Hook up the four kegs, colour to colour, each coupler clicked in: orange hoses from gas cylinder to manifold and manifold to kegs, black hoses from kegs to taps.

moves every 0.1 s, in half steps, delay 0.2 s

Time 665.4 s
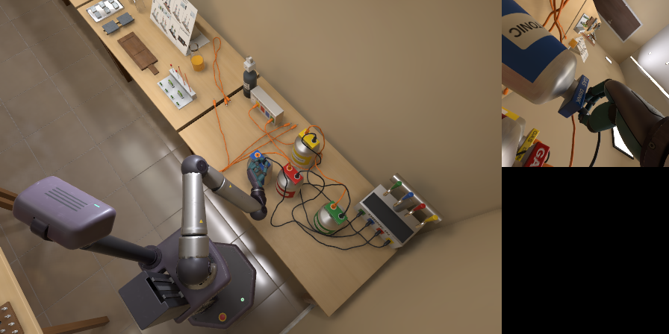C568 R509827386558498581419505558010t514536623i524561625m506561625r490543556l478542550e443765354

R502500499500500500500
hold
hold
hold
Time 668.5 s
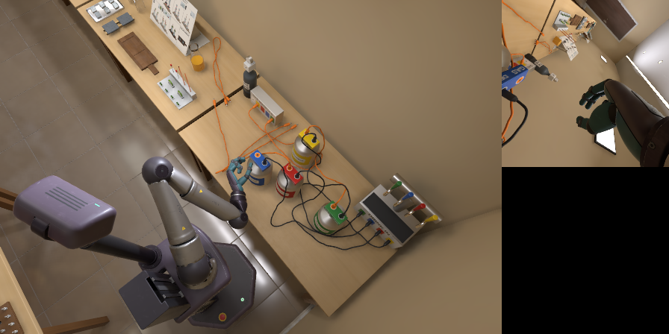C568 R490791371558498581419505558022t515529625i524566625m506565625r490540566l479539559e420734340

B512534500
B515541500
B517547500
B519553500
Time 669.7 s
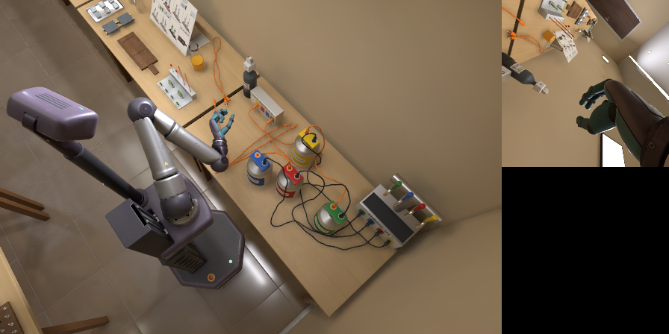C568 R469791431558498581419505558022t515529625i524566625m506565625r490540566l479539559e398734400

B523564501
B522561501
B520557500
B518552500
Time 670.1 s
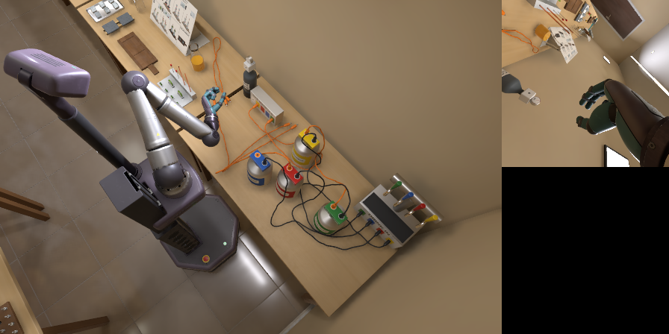C568 R459791460558498581419505558022t515529625i524566625m506565625r490540566l479539559e389734428

B516546500
B514539500
B512533500
B510526500
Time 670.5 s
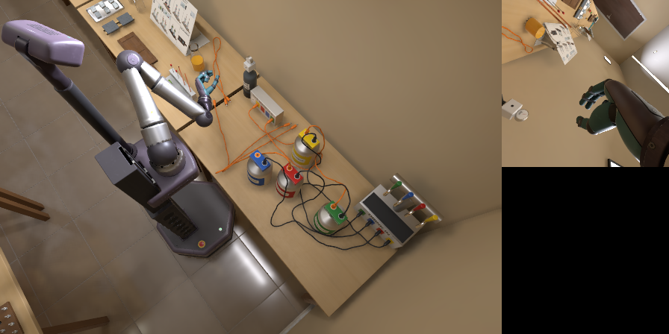C568 R450791482558498582419505558022t515529625i524566625m506565625r490540566l479539559e381734450

B507518500
B503509500
hold
hold
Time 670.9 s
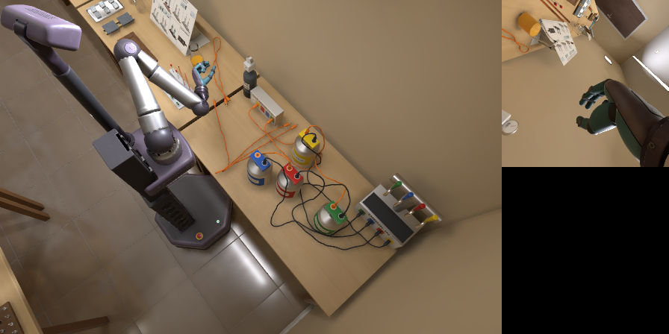C568 R446792494558498581419505558022t515529625i524566625m506565625r490540566l479539559e376734463

hold
hold
hold
hold
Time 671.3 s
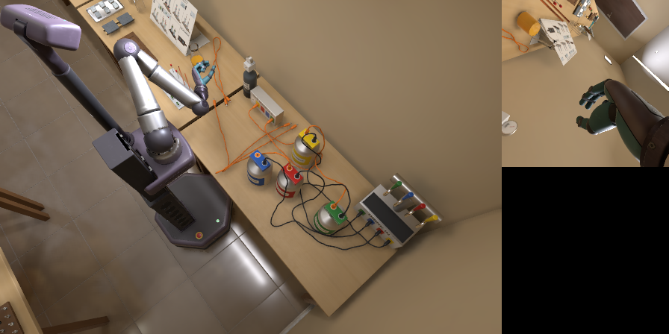C568 R447791493558498581419505558022t515529625i524566625m506565625r490540566l479539559e376734462

hold
R519494499502510499500
R542488502503520497500
R572490506501534493500
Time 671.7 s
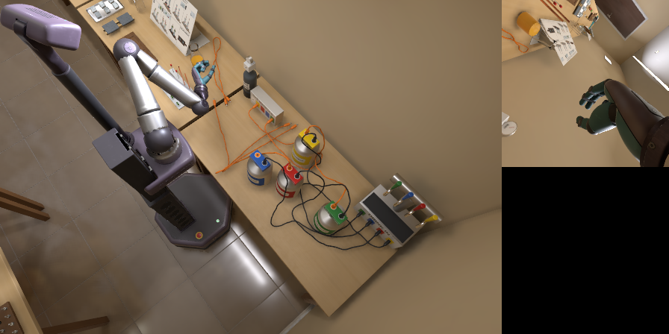C568 R447791494559498581419505559022t515529625i524566625m506565625r490540566l479539559e376734462

R595496508495544489500
R610510508488552488500
R615520506481554486500
R616532503473554488500
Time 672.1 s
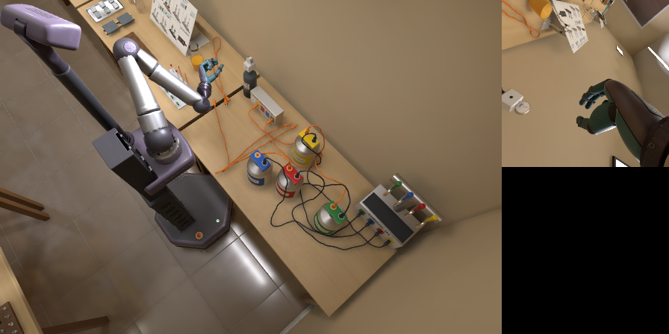C568 R458790495572495570431508572022t515529625i524566625m506566625r490540566l479539559e377732462

R611540501467552490500
R603550498460550493500
R592556496455546497500
R578564493449540502500
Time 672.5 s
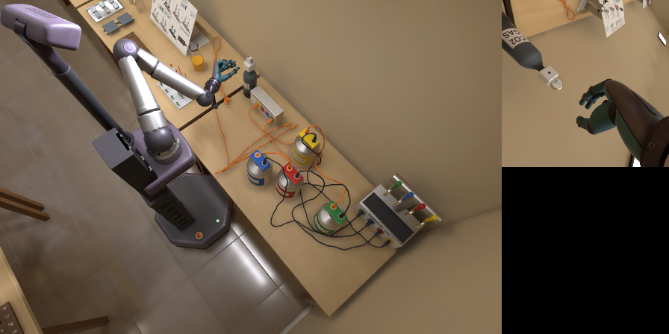C568 R478796495588498547455524586022t515529625i524566625m506566625r490540566l479539559e376734463

R565568494447536507500
R549574492443530513500
R534576494442524518500
R517578495441516525500
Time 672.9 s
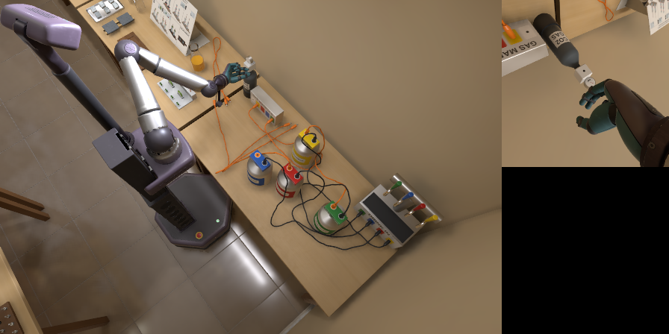C568 R491807494596509525474547584022t515529625i524566625m506566625r490540566l479539559e376737464

R504578498443510529500
R494564500451504527500
R486550502461500525500e615418458
R481542501467496525500e630422447
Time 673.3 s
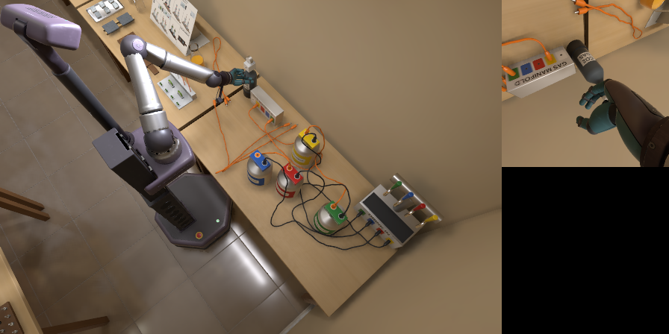C568 R494821493595528510473569567022t515529625i524566625m506566625r490540566l479539559e384730462

R479538502473496522500
R480534504476494521500e683434418
R482522508482492519500e684450411
R479516507484492518500
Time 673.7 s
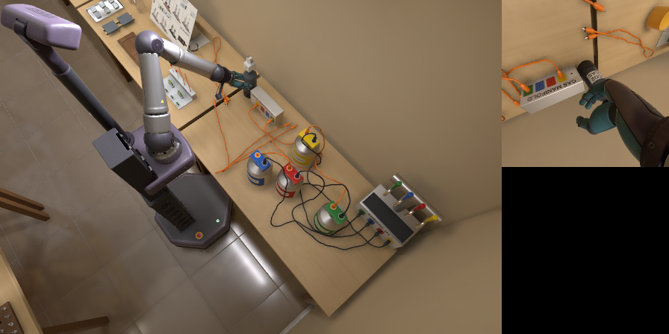C568 R490831494590543503461576552022t515529625i524566625m506566625r490540566l479539559e411715452

R474516506484492520500
R470524506483492520500
R458538509476488532500
R443550513470482543500
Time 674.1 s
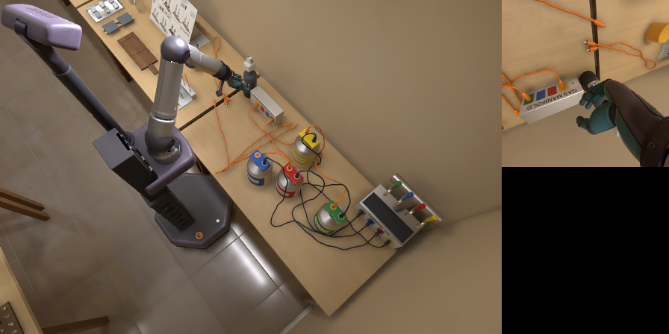C568 R487834495586551503453577544022t515529625i524566625m506566625r490540566l479539559e429711443

R426554516468474553500
R415554521468470559500
R409550521474468563500
R407550522478466566500
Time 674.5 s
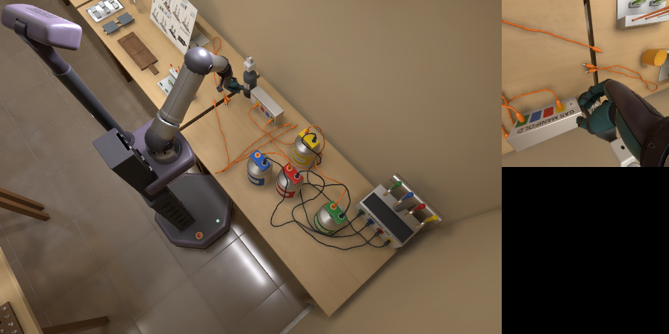C568 R478842497573569501433570526022t515529625i524566625m506566625r490540566l479539559e449718437

R407550522482466566500
R406554520485466567500
R407564517489466567500
R412576513493468566500
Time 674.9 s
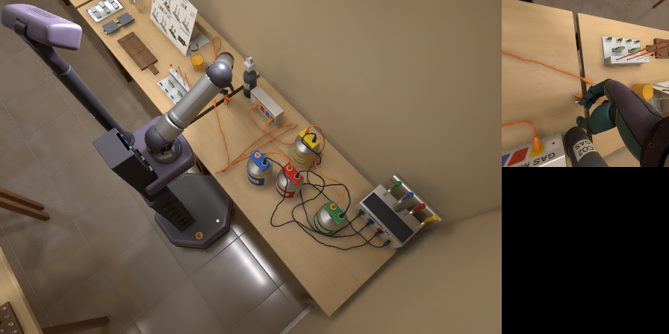C568 R462851501544590502410544503022t515529625i524566625m506566625r490540566l479539559e465734435

R425586508496476558500
R441592503498482546500
R459584500497490529500
R473572498498494516500
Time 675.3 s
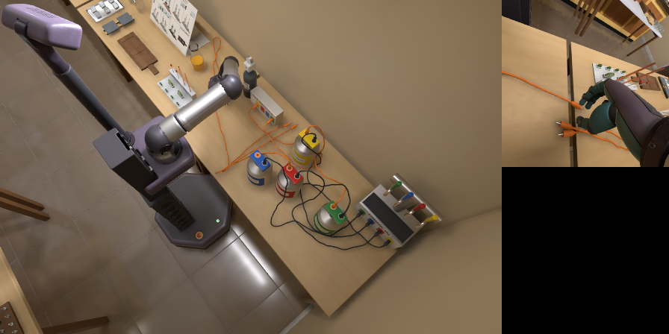C568 R448864504509600502401510486022t515529625i524566625m506566625r490540566l479539559e474756438

R486546497
R494524496
hold
hold
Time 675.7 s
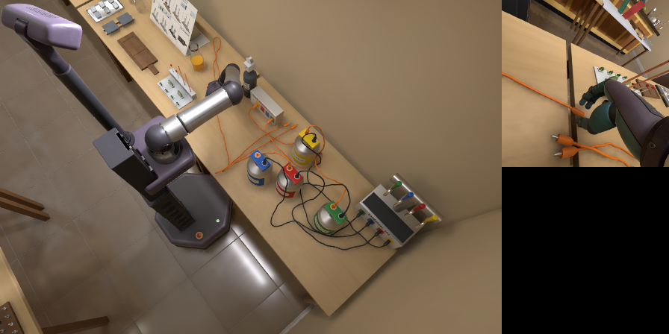C568 R443875504499600501402499483022t515529625i524566625m506566625r490540566l479539559e474771441

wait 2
Re488484514
Re475464528
R499498498e461452542
Re453448548
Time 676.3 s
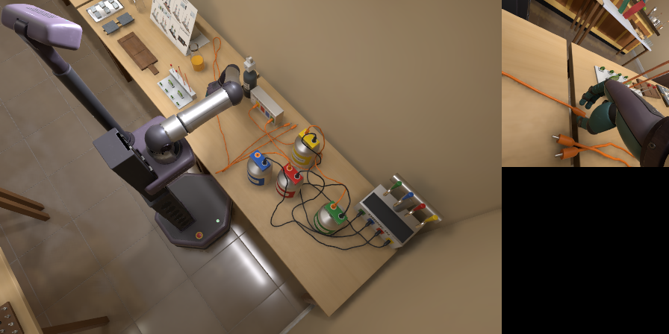C568 R443876504499600501401499483022t515529625i524566625m506566625r490540566l479539559e474771441

Re447452550
Re443456550
Re440462549
Re440468547
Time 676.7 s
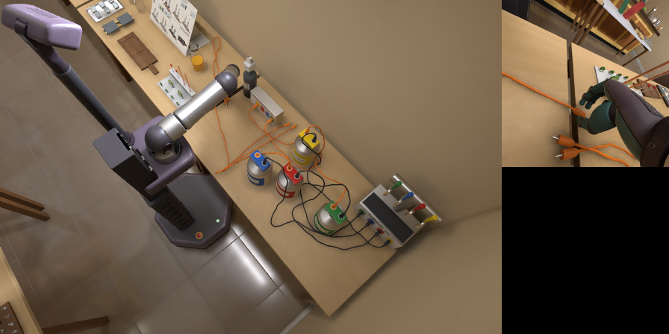C568 R442876504499600501402499483022t515529625i524566625m506566625r490540566l479539559e465761450

R499498498e435472547
R499498498e440480543
Re458488529
hold
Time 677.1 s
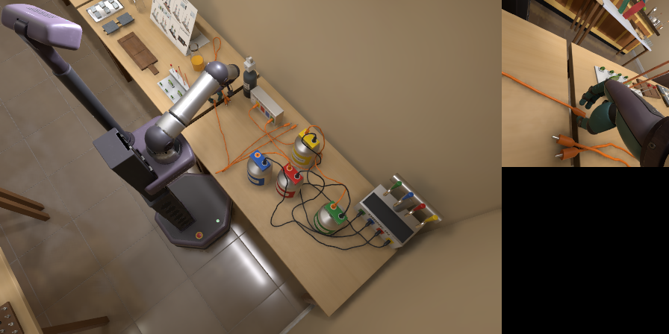C568 R442876504499600501401499483022t515529625i524566625m506566625r490540566l479539559e458757456

hold
hold
hold
R496506500
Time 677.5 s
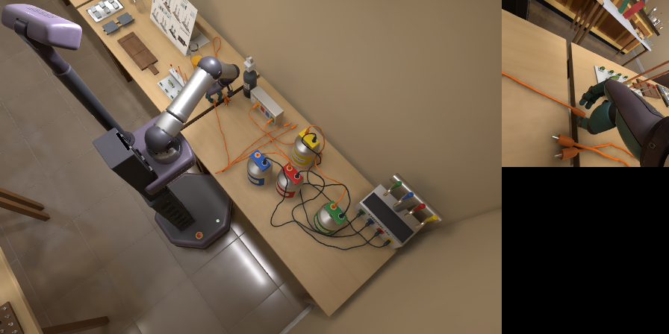C568 R443876504499600501401500483022t515529625i524566625m506566625r490540566l479539559e453755460

R492512501501500502500
R487522501501502502500
R487526501
R489528500
R494528500
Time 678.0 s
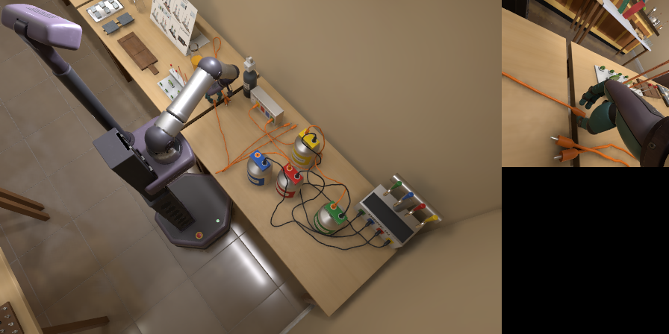C568 R442878504499600501401499483022t515529625i524566625m506566625r490540566l479539559e453757460

R496526500
R499524498502500499500
R498518496
R498514496
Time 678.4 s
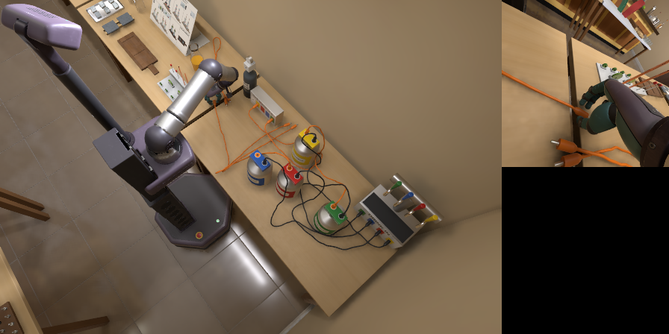C568 R440882505498600501401499484022t515529625i524566625m506566625r490540566l479539559e453761461

hold
R501504497
hold
hold
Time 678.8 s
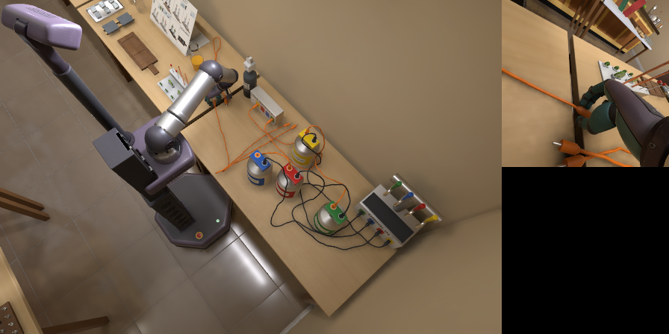C568 R440885505499600502401499484022t515529625i524565625m506566625r490540566l479539559e453763461

R501502497t500506500i500496500m500496500
hold
Rt500506500m500496500
Rt500506500i500494500m500496500
R504502498t500500499m501500500
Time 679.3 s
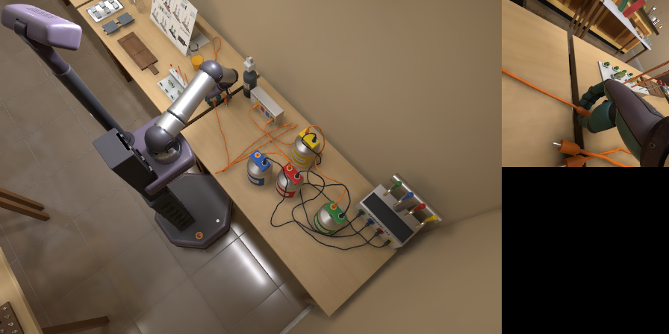C568 R440885505498600502401499484016t515533625i524564626m506563625r490540566l479539559e453763461

Ri500494500
Rt501508498i499496499m500497499
Rt502520494i498491497m499491497r500501498l500501498
Rt503530489i497486494m499486494r500500497l500500497
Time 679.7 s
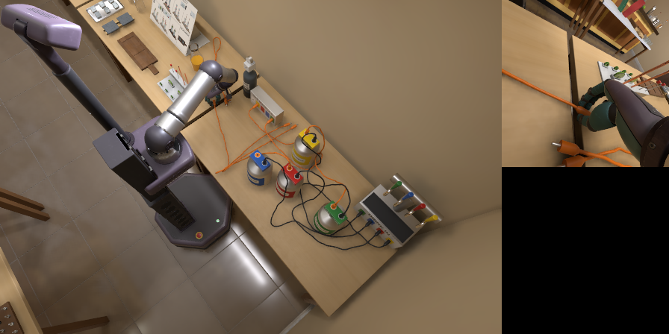C568 R440885505498600502401498484014t515533625i524562626m507563626r490540566l479539559e453763461

Rt503531486i497483493m499485492
Rt503529487m499484493r500500497l501500497
Rr500500497
Rm499485493l501501498
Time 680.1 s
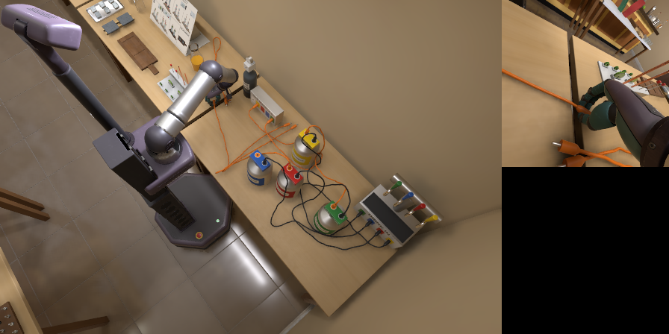C568 R440885505498600502401498484010t515537624i524562626m507562625r490540564l479539557e453763461

Rr500500497l500500498
R502488495
R503464492r500500497l500500498
R506428482499500498500e495432487
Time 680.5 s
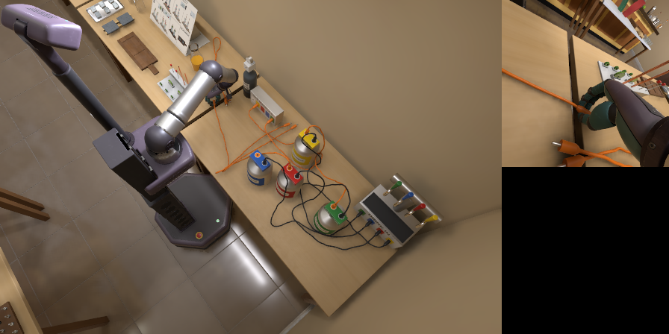C568 R440885505498600502401499484010t515537624i524561626m507561625r491540560l479540554e453763461

R510396467495498498500e491408480
R519378447486494497500r499501499l500501499e483396475
R526376424474488496500e476402475
R532382406465482493500e471412478
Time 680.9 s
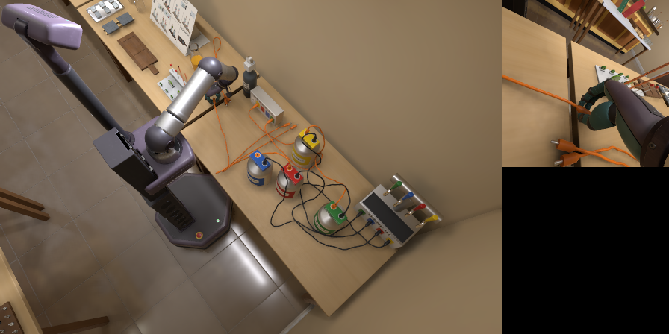C568 R441876503499600501401500483010t515537624i524561626m507561625r491540558l479540552e453754459

R537392393459478491500r500501499l500501499e467426484
R540404385456476488500e466438486
R544416379453476487500e466450491
R547426374452476483500r500502499e465458495
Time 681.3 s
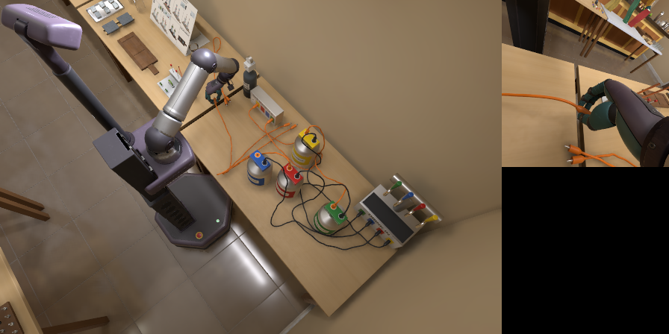C568 R446855487504598483404499474010t515537624i524561626m507561625r490541557l478541551e447736454

R548432371451476482500e466464497
R548438367450474480500e467470499
R548444367452474479500e466476501
R549450364451474477500
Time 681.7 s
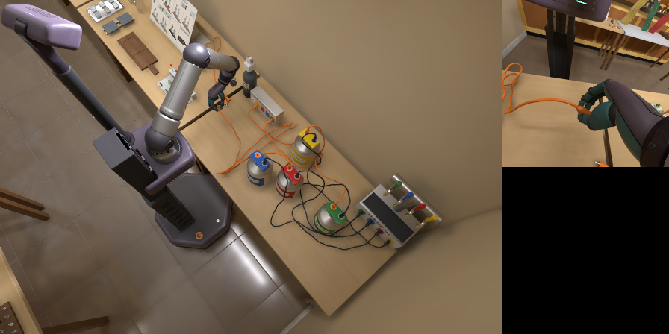C568 R454843466516590460408499461010t515537624i524561626m507561625r490543556l478541551e442729453

R549454364452474475500
R551460363453474472500
R551462363454472469500
R553466364454472467500
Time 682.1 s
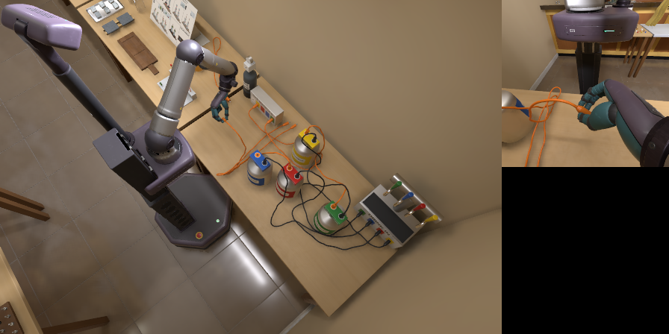C568 R463834444533574442414499449010t515537624i524561626m507561625r490543556l478541551e437725453

R555468364455472465500e472516527
R560470364456472462500e474528535
R563472367458470461500
R570474373459470459500
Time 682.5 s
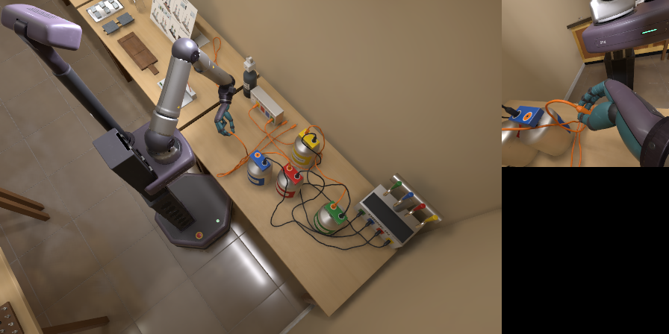C568 R471829424551554433421499438010t515537624i524561626m507561625r490543556l478541551e434725455

R578476380460468456500
R587478402463470459500
R594484434469474463500
R590488471478482474500
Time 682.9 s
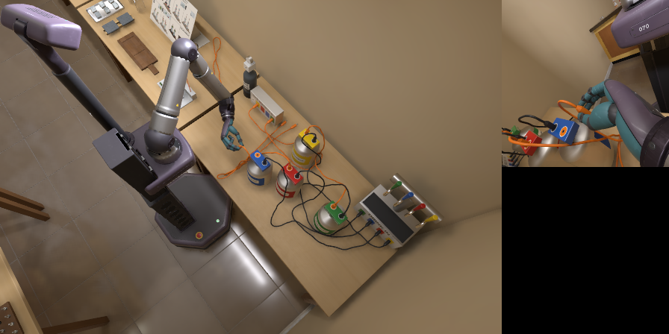C568 R482823403571525434432499427010t515536625i524561626m507561625r490543556l478541551e432733461

R576494500
R555498512495494493500
R531500511
hold
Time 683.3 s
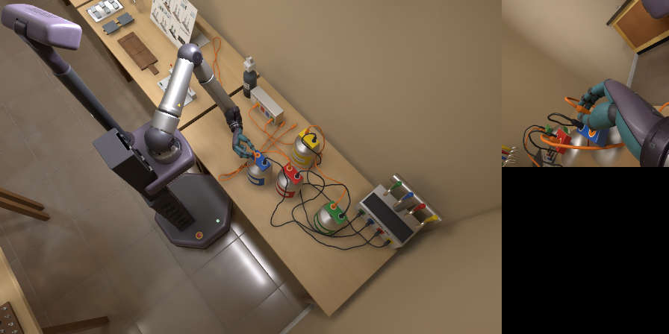C568 R498820397580503441441499420010t515536625i524561626m507561625r490543556l478541551e435746466

hold
hold
hold
hold
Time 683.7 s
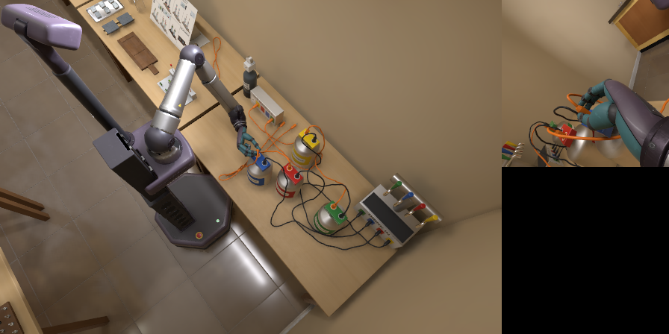C568 R501820398581502441441499419010t515536625i524561626m507561625r490543556l478541551e436746466

hold
hold
hold
hold
hold
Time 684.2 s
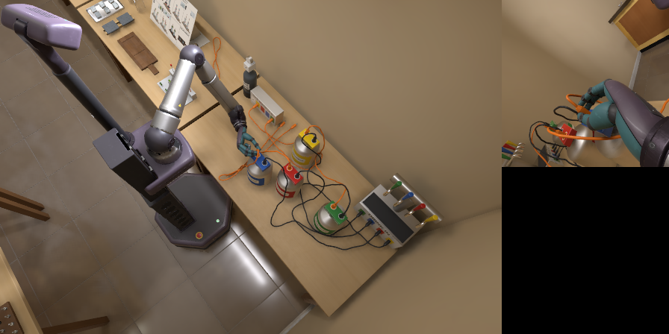C568 R501820398581502441441499419010t515536625i524561626m507561625r490543556l478541551e436746466

hold
hold
hold
hold
hold
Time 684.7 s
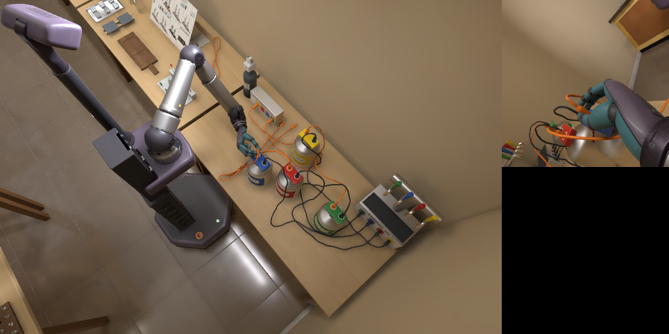C568 R501820398581502441441499419010t515536625i524561626m507561625r490543556l478541551e436746466

hold
hold
hold
hold
hold
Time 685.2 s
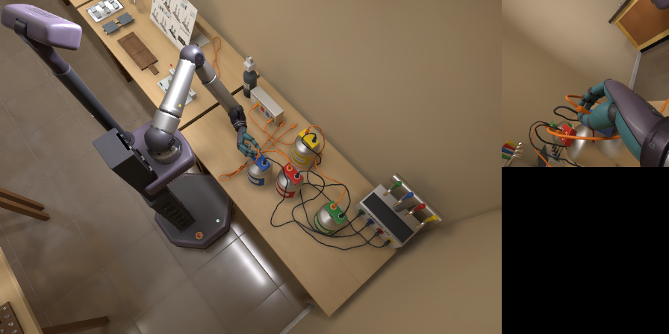C568 R501820398581502441441499419010t515536625i524561626m507561625r490543556l478541551e436746466

hold
hold
hold
hold
hold
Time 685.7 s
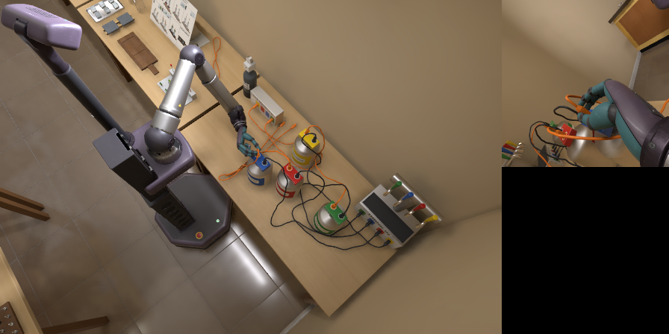C568 R501820398581502441441499419010t515536625i524561626m507561625r490543556l478541551e436746466

hold
hold
Rt502529487
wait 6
R499504498
R500508500
R500512500
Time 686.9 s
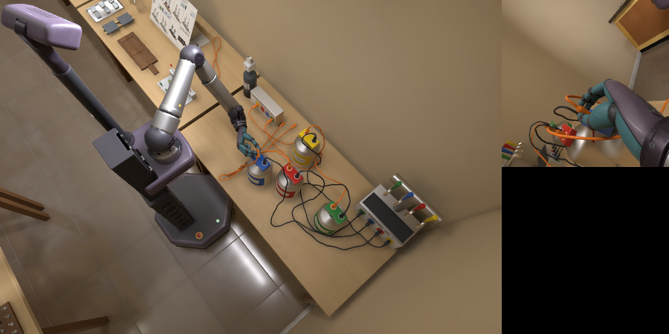C568 R501820398581502441441499419010t515536625i524561626m507561625r490543556l478541551e436746466

R500514500
R499516498
R499516498
R499516498
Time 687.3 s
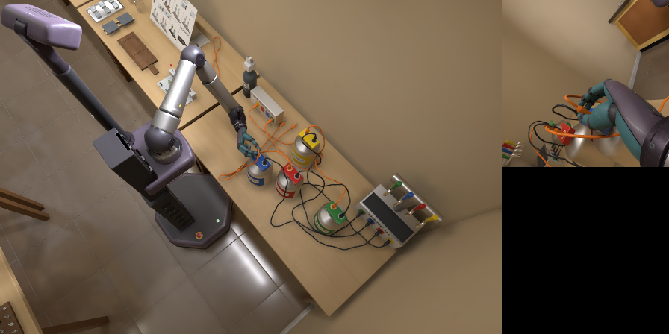C568 R501823399581502441441499419010t515536625i524561626m507561625r490543556l478541551e436749467

R499514498
Re498514505
hold
R499504498
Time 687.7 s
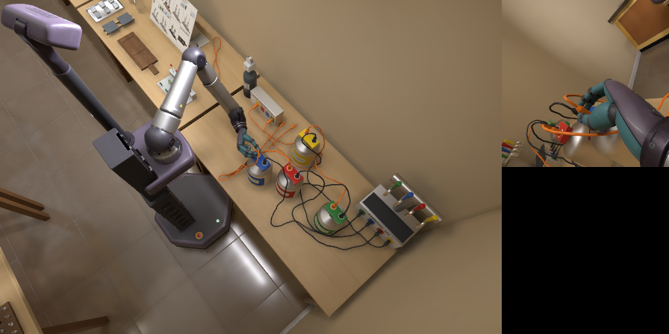C568 R501825399581502441441499419010t515536625i524561626m507561625r490543556l478541551e437750467

hold
hold
hold
R501504497t503531485
R501508497
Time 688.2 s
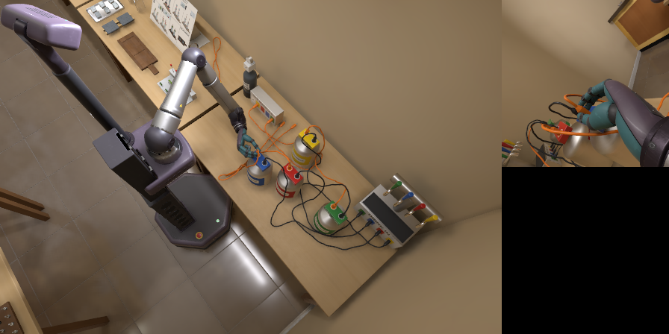C568 R501825399581502441441498419010t515536625i524561626m507561625r490543556l478541551e436751468

R501512497
R499516498
R499518498
R499520498
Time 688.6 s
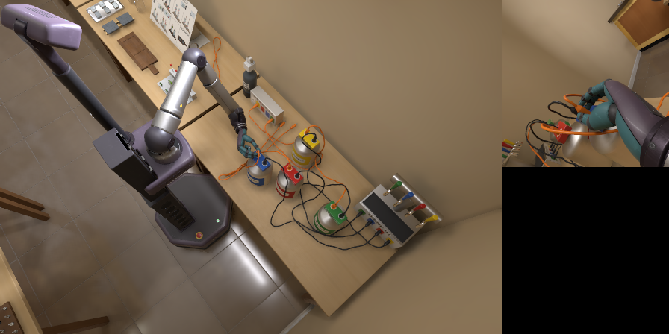C568 R501826399581502441441498419010t516537624i524562626m507561625r490543556l478541551e437752468

R501520497
R501522497
R501522497
hold
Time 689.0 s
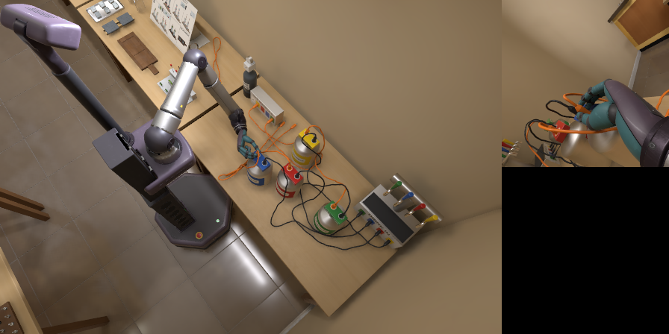C568 R501828399581501441441498419010t518537624i525562626m507561625r490543556l478541551e438754468

R499518498
hold
hold
hold
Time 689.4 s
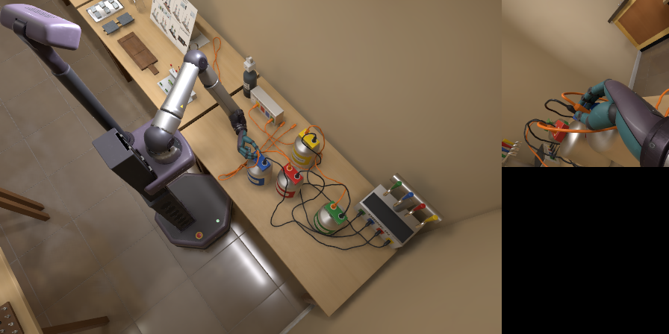C568 R501829399581501441441498419009t521537624i525562626m507561625r490543556l478541551e438756468

R501508497t498521492i498489496m499490496
R501504497t499505498i499497499m500498499
R501498497t500498500i500501500m500501500
R501492497t499496500i500503500m500503500
R500486496t498493500i500505500m499505500r500499501l500500501
R496480500t495493500i499505500m499506500r500498504l500499503
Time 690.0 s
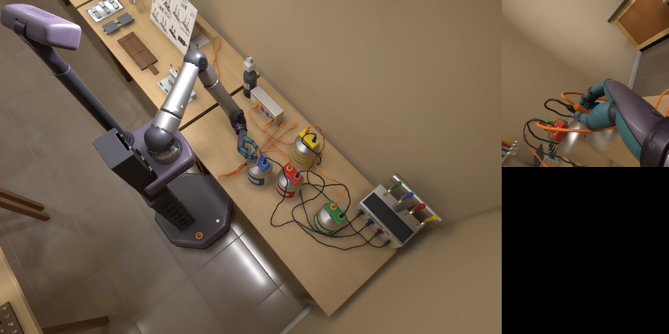C568 R501829399581502441441498419013t522535624i525563626m508562625r490543556l478541551e438755468

R481478510t495495500i499501500m499503500
R460476530t496498500i499498500m499499500r500499507l501498506
R443468555t497500500r500499505l500500504
R433458578r500499504l500500503
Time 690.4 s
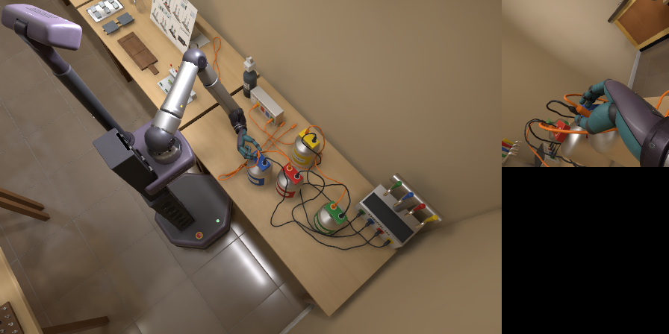C568 R500827399581502442442499419024t518528625i524568626m507568625r490541559l478541553e437752468

R433444598r500500502l500500502
R442434609r500500502
R449434606
R457440594l500500501e449458491
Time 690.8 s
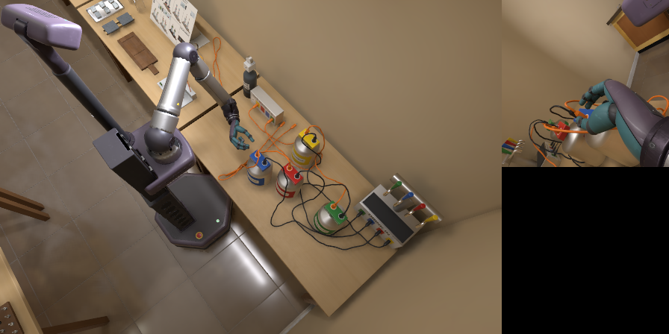C568 R491820410581502442442499419022t515528625i524565626m506565625r490540564l478540558e428744468

R465452576
R471464556
R481478532l501499501
hold
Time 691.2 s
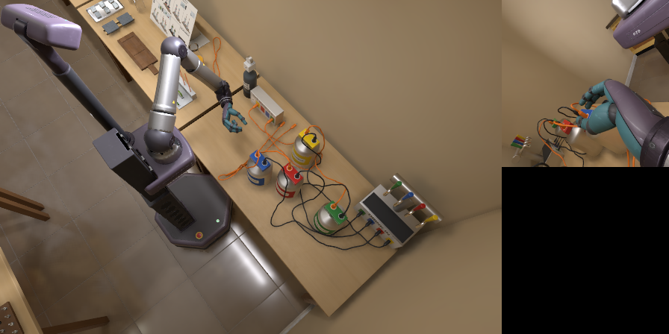C568 R483810428581503442442499419022t515528625i524565626m506565625r490540566l478540559e418735466

hold
hold
hold
Rt500499500i500502500m500499500
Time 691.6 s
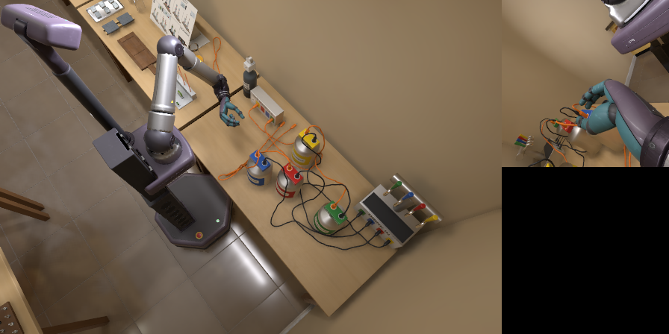C568 R481808431581502441442499419022t515528625i524565626m506565625r490540566l479539560e417734466

Rt499491502i499512502m499493496
Rt499476502i497526502m499479476
Rt500466499i496533499m500478459
Rt501469497i493528496m501487460
Rt501480496i494516496m501499474
Rm500501488
